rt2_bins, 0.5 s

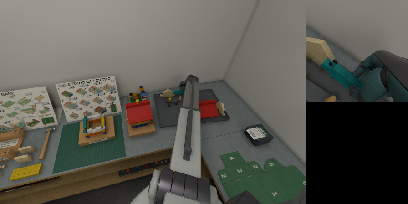R 623 -620 86, 0 0 -100, 87 -49 0, 13, tips 15 35 121, 23 63 122, 7 63 122, -8 28 65, -17 31 57. Base. Head -36 46. Camera 19 122 912, 56 -40 -72, -58 -81 0

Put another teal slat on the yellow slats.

0 146 208 169 128 124 102 255 128 128 128 128 128 128 128 128 128 128 128 128 128 128 128 128 128 128 128 128
